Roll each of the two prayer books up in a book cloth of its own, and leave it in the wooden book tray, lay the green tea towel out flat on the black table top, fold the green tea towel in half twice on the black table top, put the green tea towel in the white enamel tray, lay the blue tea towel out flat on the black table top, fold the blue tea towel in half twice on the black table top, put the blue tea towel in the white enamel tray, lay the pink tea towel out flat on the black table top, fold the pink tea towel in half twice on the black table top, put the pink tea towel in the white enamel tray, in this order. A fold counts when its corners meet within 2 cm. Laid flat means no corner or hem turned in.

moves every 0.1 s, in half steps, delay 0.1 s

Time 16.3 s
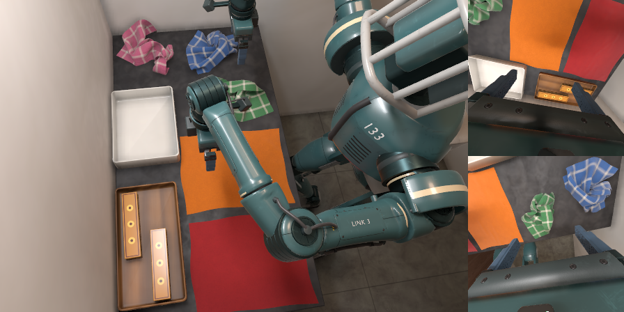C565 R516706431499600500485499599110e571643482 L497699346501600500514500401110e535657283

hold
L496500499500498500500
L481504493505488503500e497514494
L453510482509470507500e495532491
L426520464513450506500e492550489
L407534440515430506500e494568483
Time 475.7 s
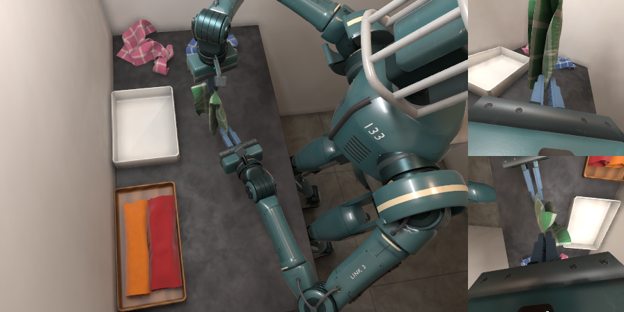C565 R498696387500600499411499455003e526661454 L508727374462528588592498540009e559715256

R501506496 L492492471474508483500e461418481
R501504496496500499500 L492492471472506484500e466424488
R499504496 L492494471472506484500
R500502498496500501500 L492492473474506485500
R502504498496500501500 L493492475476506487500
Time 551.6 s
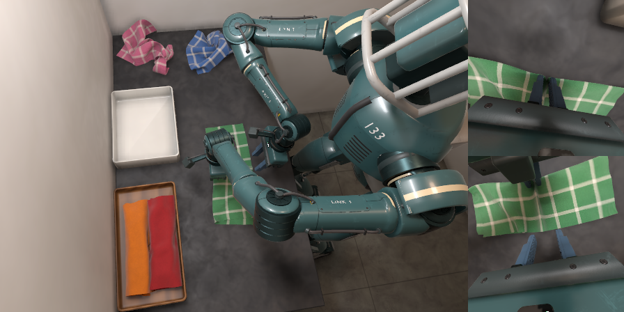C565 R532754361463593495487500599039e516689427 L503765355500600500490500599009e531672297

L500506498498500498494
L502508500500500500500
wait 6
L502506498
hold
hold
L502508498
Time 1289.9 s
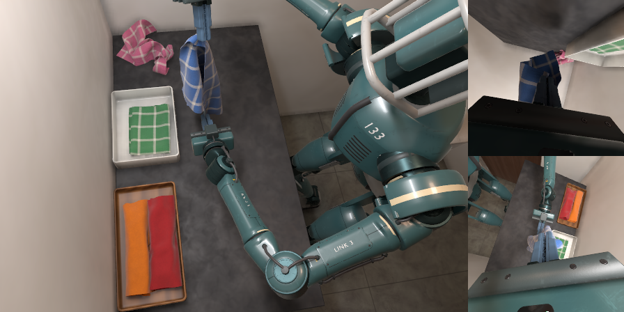C565 R494655391508584446423471443003e529661458 L494730386479535592402500478002e540694271

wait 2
R502500502500502498500 L503498495498502498500
R504498501501504496500 L507496493496502499500
R506498503501506496500 L507496491494502499500
R507498505501506496500 L509496489492500497500
R507500507501508496500 L511494488492500497500
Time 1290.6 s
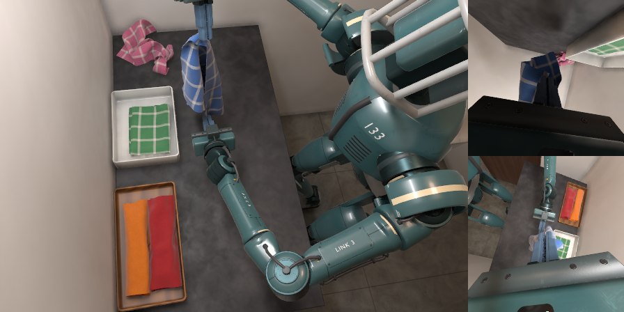C565 R495655392508584446420474446003e529661458 L496729384481539590402501479002e539688269

R507500505503508494500 L510494486492502497500
R509498505503510492500e509490509 L512494484492502497500
R511498507503510492500e514486514 L514492484492502497500
R511500509503512492500e514490514 L514490484490502497500
R511500509503512492500e512494513 L516492484490502497500
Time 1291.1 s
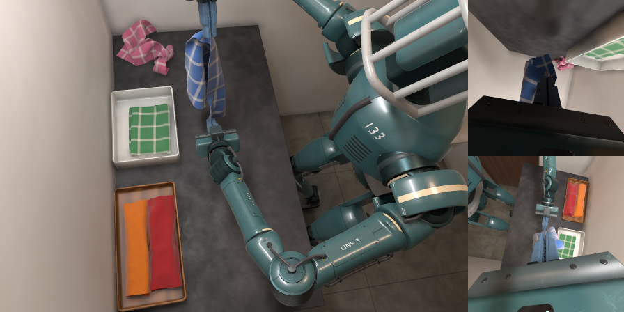C565 R498655394509585448413482455003e532659461 L499727379483548586402502480002e539678267

R511500509503512492500e512496513 L515492480490502497500
R513500508503514492500 L517490479489502495500
R513500508505514489500 L519488479489502495500
R513502508505514489500 L519488479489504495500
R515502508505516489500 L519488477489504495500e510474486
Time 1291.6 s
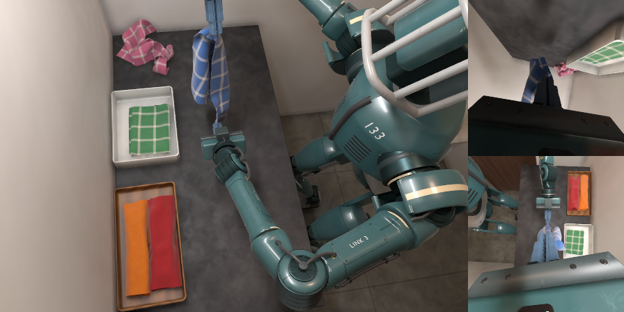C565 R501655396510586450406491466003e534658464 L504724374487557581402503482002e540666265

R515502508505518489500 L521488477489502495500
R515502510504518487500 L521486477490502497500
R517504510504518487500 L521486477490502497500
R517506508505518489500 L521486475489502495500
R517506508505518489500 L523486475487504496500
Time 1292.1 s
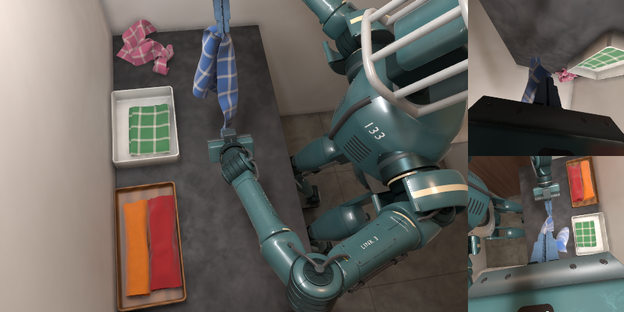C565 R505656398511587451402502481003e537658467 L509721367490564576402505483002e544657262

R517506510504518487500 L525484474487504496500
R517508510506520487500 L525484474487502496500
R519510507506520487500 L523484475487502496500
R519510507506520487500 L523484477489504495500
R519510507506520487500 L525486476489504493500
